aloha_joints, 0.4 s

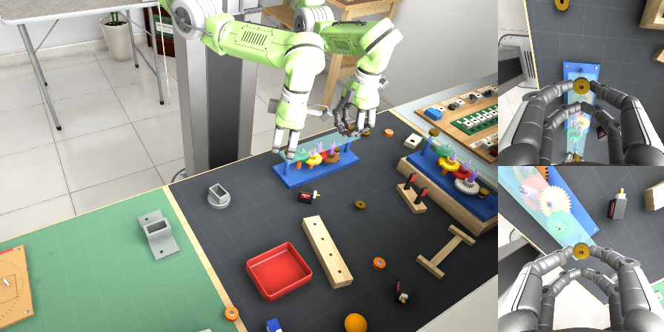R joints -20 -35 86 48 43 -126 102, 413 -81 101, -3 -4 -100, 79 -62 0, 19, tips 19 -17 146, 18 18 146, -18 6 143, -18 -6 143. L joints -10 -18 44 86 62 -146 -107, 426 124 99, 0 -5 -100, 100 5 0, 18, tips 18 17 146, 18 -17 145, -18 -6 142, -18 5 142. Torso joints 725. Base. Camera 952 -525 688, -61 39 -69, 50 87 6
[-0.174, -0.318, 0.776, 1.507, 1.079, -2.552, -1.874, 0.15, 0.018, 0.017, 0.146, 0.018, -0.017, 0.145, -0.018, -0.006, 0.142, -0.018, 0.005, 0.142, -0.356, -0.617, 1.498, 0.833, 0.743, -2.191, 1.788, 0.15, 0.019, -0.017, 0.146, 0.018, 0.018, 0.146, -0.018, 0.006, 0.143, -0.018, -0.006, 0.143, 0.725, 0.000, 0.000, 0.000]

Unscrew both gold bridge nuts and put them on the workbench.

[-0.166, -0.387, 0.924, 1.386, 0.932, -2.397, -1.061, 0.03, 0.018, 0.003, 0.141, 0.018, 0.001, 0.139, -0.018, 0.000, 0.139, -0.018, 0.000, 0.140, -0.354, -0.547, 1.353, 0.967, 0.728, -2.216, 0.843, 0.04, 0.019, -0.010, 0.144, 0.018, 0.009, 0.144, -0.018, 0.008, 0.144, -0.018, -0.007, 0.143, 0.725, 0.000, 0.000, 0.000]
